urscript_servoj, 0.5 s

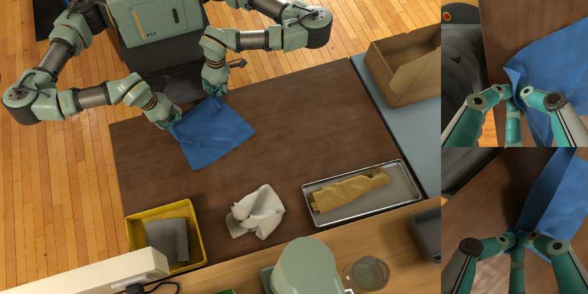R joints 101 35 -98 126 122 -78 92, 371 -52 904, -6 30 -95, 94 33 4, 2, tips 0 -6 145, 7 7 146, -6 8 146. L joints 97 36 -92 144 122 -100 -11, 309 116 893, 4 -8 -100, 86 51 -1, 0, tips 0 9 148, 6 -6 149, -5 -4 148. Torso joints 280. Base. Camera 1003 17 1953, -42 5 -91, 27 96 -7
servoj([1.7543, 0.6036, -1.7036, 2.1968, 2.1231, -1.3640, 1.6022]) # right
rq_move(251) # right
set_thumb([0.000, -0.006, 0.145]) # right
set_index([0.007, 0.007, 0.146]) # right
set_middle([-0.006, 0.008, 0.146]) # right
servoj([1.6928, 0.6357, -1.5987, 2.5160, 2.1333, -1.7456, -0.1909]) # left
rq_move(255) # left
set_thumb([0.000, 0.009, 0.148]) # left
set_index([0.006, -0.006, 0.149]) # left
set_middle([-0.005, -0.004, 0.148]) # left
set_torso([0.280])
set_base([0.000, 0.000, 0.0000])

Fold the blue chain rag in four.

servoj([1.7636, 0.6237, -1.7123, 2.2751, 2.0952, -1.3473, 1.6569]) # right
rq_move(255) # right
set_thumb([0.000, 0.004, 0.139]) # right
set_index([0.002, 0.001, 0.143]) # right
set_middle([-0.003, 0.002, 0.143]) # right
rq_move(191) # left
set_thumb([0.000, -0.019, 0.131]) # left
set_index([-0.025, 0.015, 0.121]) # left
set_middle([0.026, 0.015, 0.122]) # left
